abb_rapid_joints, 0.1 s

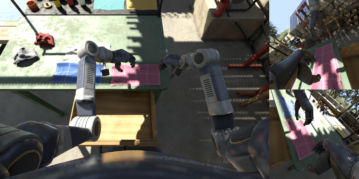R joints 57 26 -64 98 43 -76 -22, 477 -164 892, -6 6 -100, 80 60 -1, 48, tips 15 15 124, 21 78 126, 4 79 125, -12 78 122, -28 81 109. L joints -15 23 16 81 37 -83 -66, 513 43 885, 9 -17 -98, -38 90 -19, 48, tips 15 -16 125, 21 -79 125, 4 -79 125, -12 -79 122, -28 -81 109. Torso joints 640. Base. Head 0 64. Camera 95 -1 1480, 44 0 -90, 0 -100 0
T_ROB_R: MoveAbsJ [56.8,26.2,-63.7,97.6,42.7,-76.1,-21.9], vmax, fine, tool0;
T_ROB_R: g_MoveTo 48.2;
T_ROB_R: Set_thumb [15.1,15.3,124.3];
T_ROB_R: Set_index [21.3,78.5,125.5];
T_ROB_R: Set_middle [4.2,78.5,125.4];
T_ROB_R: Set_ring [-12.4,78.5,121.7];
T_ROB_R: Set_little [-27.6,80.9,109.3];
T_ROB_L: MoveAbsJ [-15.2,23.3,16.2,81.3,37.4,-83.0,-66.0], vmax, fine, tool0;
T_ROB_L: g_MoveTo 47.9;
T_ROB_L: Set_thumb [14.8,-15.7,124.5];
T_ROB_L: Set_index [21.1,-78.5,125.0];
T_ROB_L: Set_middle [3.7,-78.6,125.1];
T_ROB_L: Set_ring [-12.4,-78.8,121.8];
T_ROB_L: Set_little [-27.6,-80.5,109.1];
Set_torso [640.4];
Set_base [0.0,0.0,0.0];
Set_head [0.0,64.1];

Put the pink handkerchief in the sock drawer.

T_ROB_R: MoveAbsJ [55.1,28.6,-64.0,95.4,47.9,-76.3,-29.2], vmax, fine, tool0;
T_ROB_R: g_MoveTo 47.9;
T_ROB_R: Set_thumb [15.2,15.2,124.3];
T_ROB_R: Set_index [21.3,78.6,125.5];
T_ROB_R: Set_middle [4.3,77.9,125.4];
T_ROB_R: Set_ring [-12.4,78.6,121.7];
T_ROB_R: Set_little [-27.6,81.1,109.3];
T_ROB_L: MoveAbsJ [-14.4,27.2,15.0,76.8,36.3,-85.0,-68.3], vmax, fine, tool0;
T_ROB_L: g_MoveTo 47.7;
T_ROB_L: Set_thumb [14.9,-15.5,124.5];
T_ROB_L: Set_index [21.1,-78.6,125.0];
T_ROB_L: Set_middle [3.7,-78.7,125.1];
T_ROB_L: Set_ring [-12.3,-79.0,121.8];
T_ROB_L: Set_little [-27.5,-80.7,109.1];
Set_head [0.0,64.0];
